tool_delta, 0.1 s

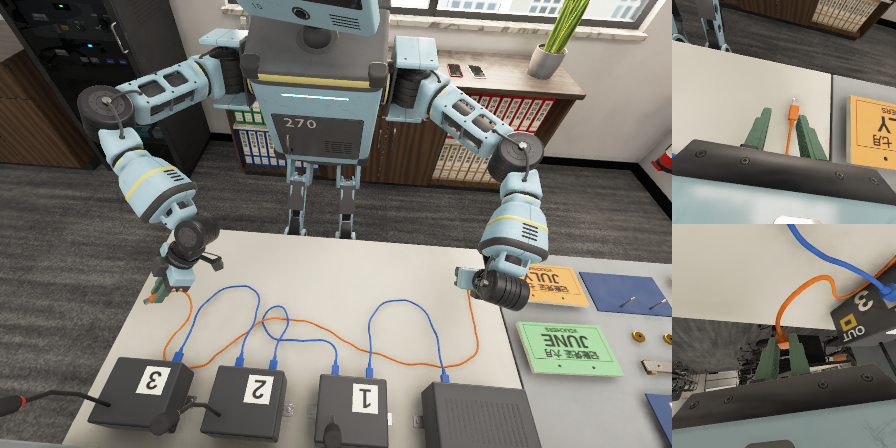R -402 698 349, -58 74 -34, 51 0 -86, 15. L 380 725 438, 8 76 64, 99 -1 -12, 36. Base. Camera 789, 3 77 64, 100 -3 0

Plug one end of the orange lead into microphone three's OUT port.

R495516505487501486485 L500500500 B500500500
